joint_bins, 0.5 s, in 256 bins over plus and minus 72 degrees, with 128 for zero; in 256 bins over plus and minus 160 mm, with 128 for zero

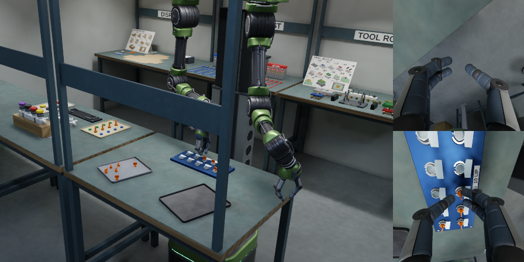R joints -68 -16 104 -31 -75 -109, 227 40 892, -11 1 -99, -99 -5 11, 12, tips 0 -15 145, 12 14 147, -12 14 147. L joints 42 14 74 -40 -93 -83, 379 580 912, 0 0 -100, -75 66 0, 24, tips 0 21 145, 12 -20 147, -12 -20 146. Torso joints 800. Base. Camera 1707 1076 1727, -75 -55 -37, -60 80 4

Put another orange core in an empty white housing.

171 135 124 125 100 166 25 128 128 128 128 128 128 128 128 128 128 128 128 128 128 128 48 128 128 128 128 128 128 128 128 128 128 128 128 128
